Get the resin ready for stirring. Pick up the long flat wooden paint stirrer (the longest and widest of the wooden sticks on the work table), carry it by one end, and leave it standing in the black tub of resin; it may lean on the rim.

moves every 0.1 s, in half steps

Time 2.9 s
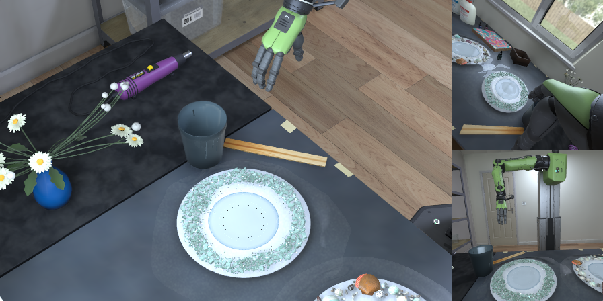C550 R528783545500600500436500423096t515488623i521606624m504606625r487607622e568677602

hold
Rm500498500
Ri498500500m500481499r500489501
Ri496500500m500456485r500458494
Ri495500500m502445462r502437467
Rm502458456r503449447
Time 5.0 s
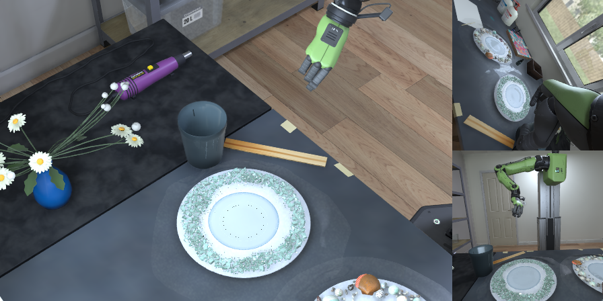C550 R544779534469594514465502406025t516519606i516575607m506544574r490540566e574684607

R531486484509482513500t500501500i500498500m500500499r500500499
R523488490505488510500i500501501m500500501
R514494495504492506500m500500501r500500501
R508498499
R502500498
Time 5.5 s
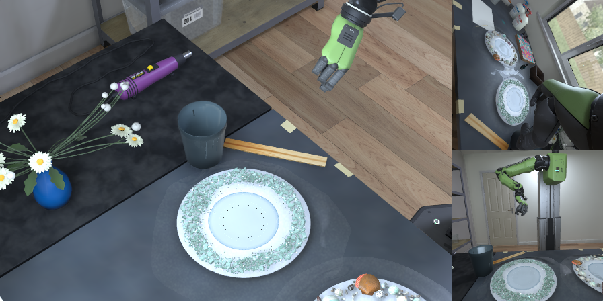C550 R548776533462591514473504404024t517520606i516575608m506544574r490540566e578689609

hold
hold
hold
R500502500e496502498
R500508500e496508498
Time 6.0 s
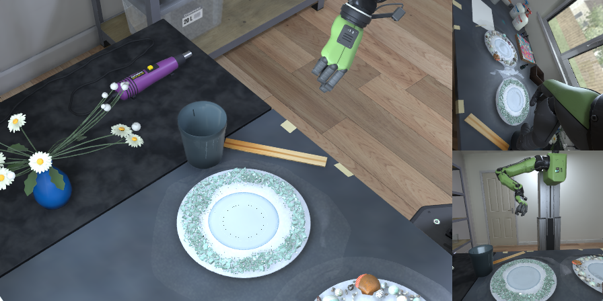C550 R548777532462591515473504404025t516520606i516575608m506544574r490540566e578689609

R500518498e498518500
R500528498e500528500
R500536498e500536500
R500542500e502544502
R500548500e512554507
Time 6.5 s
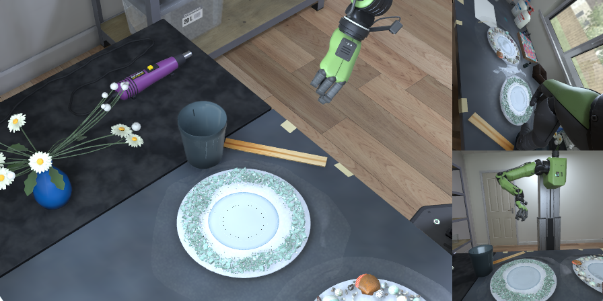C550 R548787533462591515473504404025t516520606i516575608m506544574r490540566e578697609

R500552498e516562507
R500550498e512556505
R500548498e506548502
R500544496e500544500
R500546496e504546502
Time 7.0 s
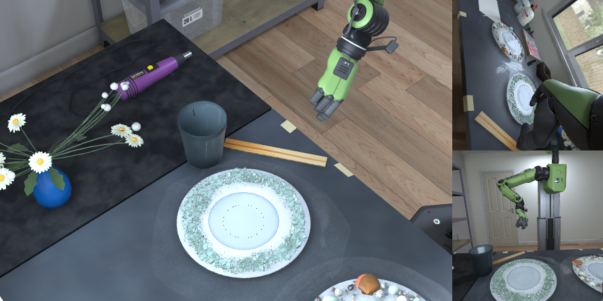C550 R548800533461591514473503404025t516520606i516575608m506544574r490540566e580712610

R500546496e504546502
R500546498e502544500
R500544498e500544500
R500544498e500544500
R500544496e500544500
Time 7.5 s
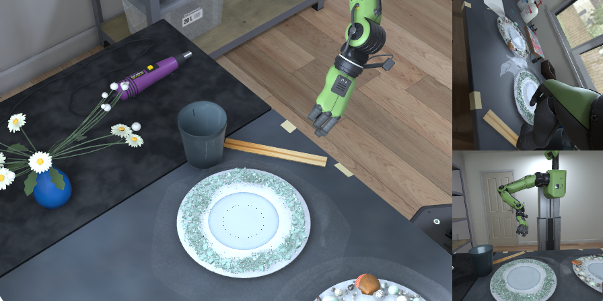C550 R548812533461591514473503404025t516520606i516575608m506544574r490540566e580724610

R500544498e500544500
R500548498e504548502
R498546498e504546502
R498546496e502546500
R500544496e498542500
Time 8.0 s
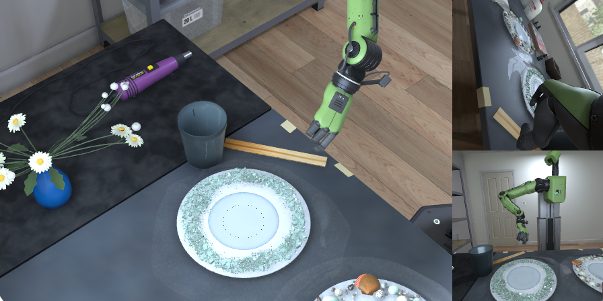C550 R548825533461591514473503404025t516520606i516575608m506544574r490540566e580737610

R500546498e502544500
R500546498e504546502
R500544498e500544500
R500544496e500542500
R500542498e496538498
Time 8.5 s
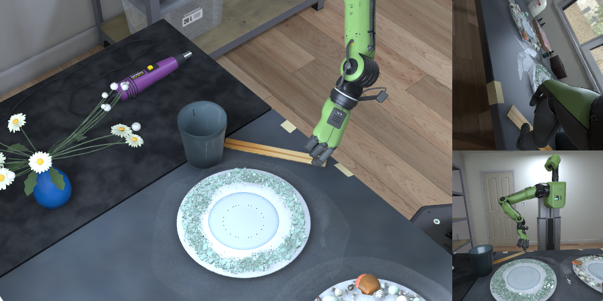C550 R548837532461591514473503404025t516520606i516575608m506544574r490540566e580749610

R500536498e486528493
R500526498e486518493
R500516498e494514498
R500506500
R500502502
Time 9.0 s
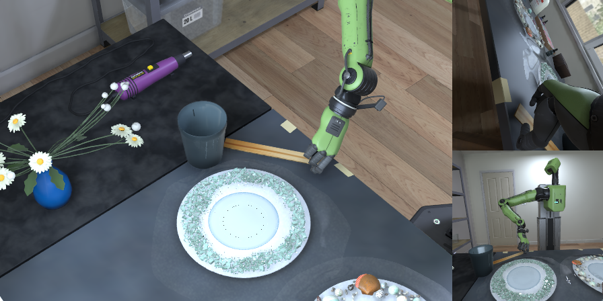C550 R548842532462591515473504404025t516520606i516575608m506544574r490540566e577754609

hold
hold
hold
R500502500498502498500
R500506500494504494500
R500510500493504489500
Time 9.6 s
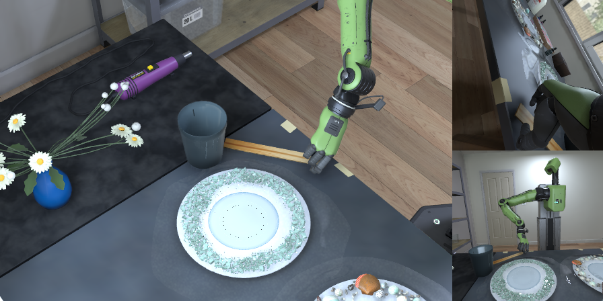C550 R548843532465593513471502404025t516520606i516575608m506544574r490540566e577754609

R500510500493502491500
R500512500494500498500
R502512500494500500500
R500498500500500500500
R500498502
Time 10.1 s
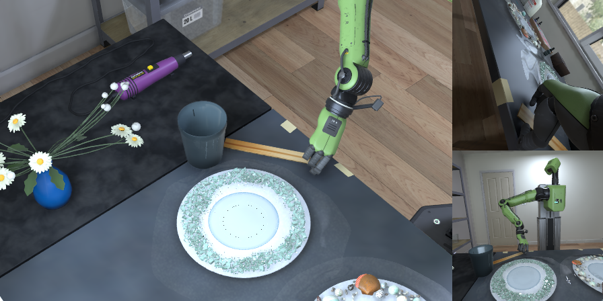C550 R548844532468594510470500404025t516519606i516575608m506544574r490540566e578755609

hold
hold
hold
hold
R500500500t500502500i500497500
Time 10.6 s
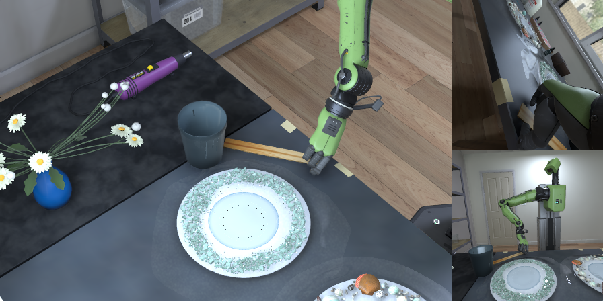C550 R548845532468594510470500404025t516519606i516575607m506544574r490540566e578755609

Rt501504500i501495500
hold
Rt500503500i500495500
Ri500495500
Rt500502500i500495500
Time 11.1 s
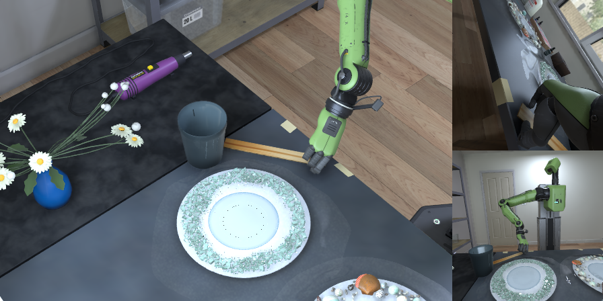C550 R548845532468594510470500404016t517524606i517568607m506544574r490540566e578755609

Rt500502500i500495500
Rt501503500i501495500
Rt501504500i501495500
Rt500501499i500498499
Rt500504498i500496498m500500498r500500498
Rt500507497i501493496m500500497r500500497
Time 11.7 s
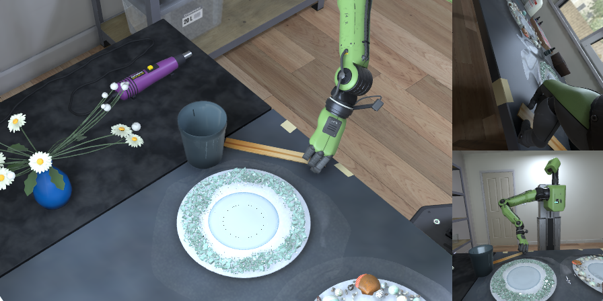C550 R548845532468594510470500404014t517526606i517565608m506544573r490540565e578754609

Rt500506498m500500497
Rm500500497r500500497
Rm500500497r500500497
Rm500500497
Rm500500497r500501497
Rt500506497m500500497
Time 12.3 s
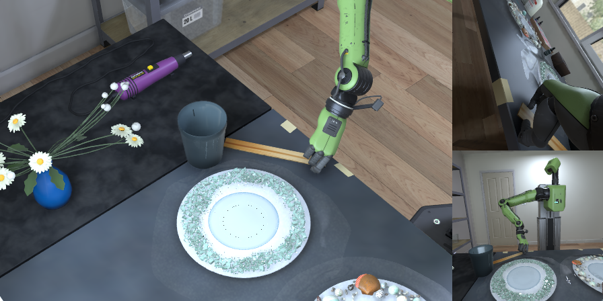C550 R549845532468594510470500404013t517526607i517566608m506544567r490541560e578754609

R502496496t501512495i503487494m500500497r500501497
R505490490498502498500t501516493i503483491m500500497
R509476479496504496500t501512494i503486493r500501498
R516462465492508495500t500507497i501491496m500501498r500501498
R517446451488510493500t500506497i502492497
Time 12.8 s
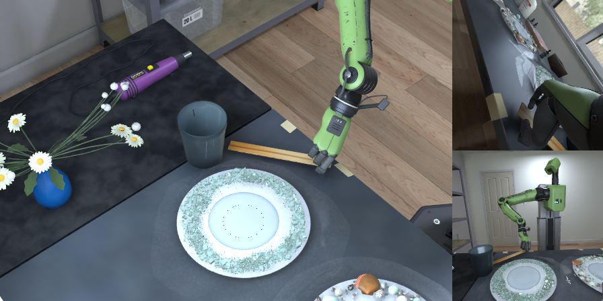C550 R551838526471595507466497406013t518526607i518566608m506544563r490542556e574751607

R516434441484510493500i501492496r500501499
R511428433483508491500
R503428432479508491500t500507497i501491496
R491430433477508488500
R478432434477508486500
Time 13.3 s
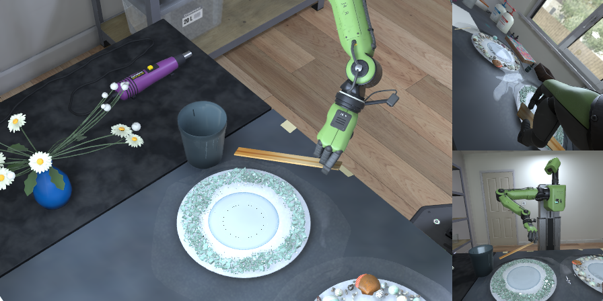C550 R552819507481598491458483411014t518526607i518566608m506545563r490543556e563736595

R466436436479506487500
R454438439479506485500t499506496i501492496
R444438444479506483500
R435438453481506481500
R430438463485506481500
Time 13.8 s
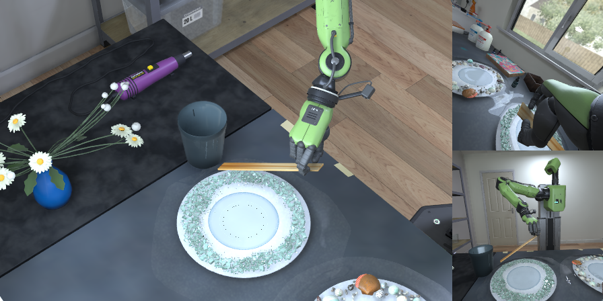C550 R538802492496597474449476417014t518526607i517566608m506545563r490543556e557717582

R426436469487506479500
R425434477489508479500
R425432485491508479500
R426430495494510478500
R428428501494512478500
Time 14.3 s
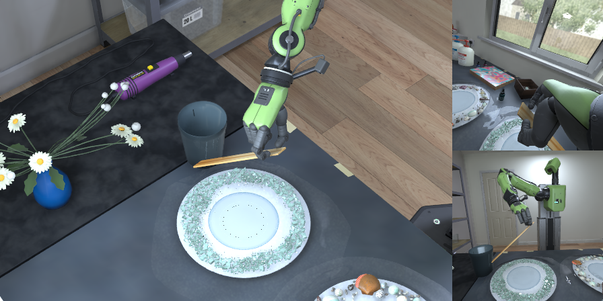C550 R518783487513593466438481424014t518526607i517566608m506545563r490543556e558704574

R429428509496512478500
R433430517496512476500
R436432528496514474500
R441438536496518472500
R447448542496520472500
